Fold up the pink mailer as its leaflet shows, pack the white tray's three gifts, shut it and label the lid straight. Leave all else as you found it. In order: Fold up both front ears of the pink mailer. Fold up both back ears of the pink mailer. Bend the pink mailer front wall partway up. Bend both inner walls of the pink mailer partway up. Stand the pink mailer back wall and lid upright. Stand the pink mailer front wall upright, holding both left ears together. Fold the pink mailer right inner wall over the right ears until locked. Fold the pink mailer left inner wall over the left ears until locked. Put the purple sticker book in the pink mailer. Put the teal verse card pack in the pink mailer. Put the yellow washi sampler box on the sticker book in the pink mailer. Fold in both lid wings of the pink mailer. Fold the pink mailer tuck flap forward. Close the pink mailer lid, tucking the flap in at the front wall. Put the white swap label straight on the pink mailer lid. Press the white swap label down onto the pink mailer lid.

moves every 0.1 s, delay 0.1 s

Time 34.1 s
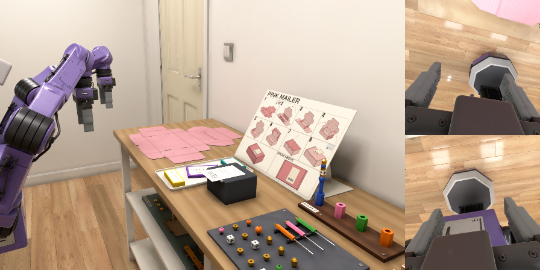C517 R405572505500600500549500413094e401552429 L391577611500600500549500413094e340552551

hold
R500499500 L500499500
R500497500e500497500 L500497500e500497500
R500493500e500493500 L500493500e500493500
R500488500e500488500 L500488500e500488499
R500484500e500484500 L500484500e500484499
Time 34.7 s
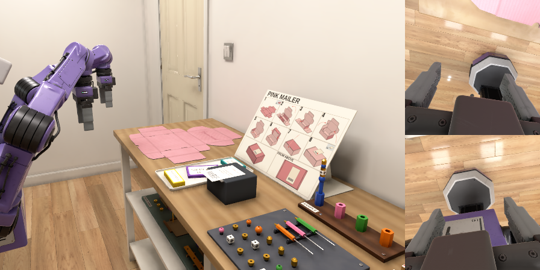C517 R405570505500600500549500413094e400550429 L391575611500600500549500413094e340550552

R500480500e501480500 L500480500e500480499
R500476500e500476500 L500476500e500476500
R500473500e499473500 L500472500e499474501
R500469500e497471501 L500469500e499473503
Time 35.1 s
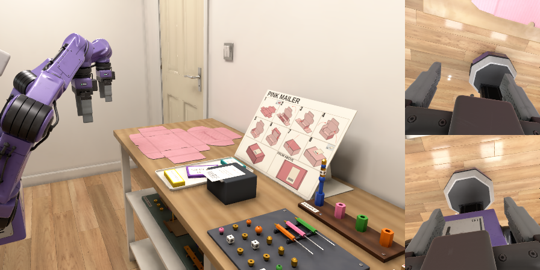C517 R405562505500600500549500413094e400543429 L391567611500600500549500413094e340542552

R499468500e497471501 L500468500e499473503
R499469500e498472501 L500469500e499473502
R500472500e499473500 L500472500e499473501
R500473500e500473500 L500474500e500473500
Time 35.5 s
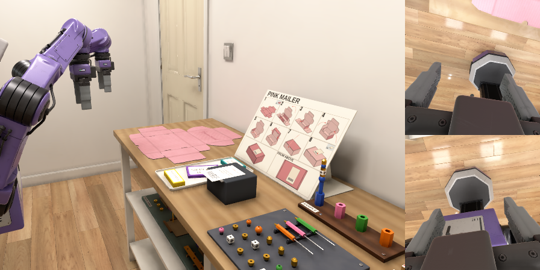C517 R405553505500600500549500413094e400535429 L391558611500600500549500413094e339535553

R500472500e499473500 L500472500e500473500
R500473500e500473500 L500473500e500473499
R500473500e500473500 L500473500e500473500
R500473500e500473500 L500473500e500473500
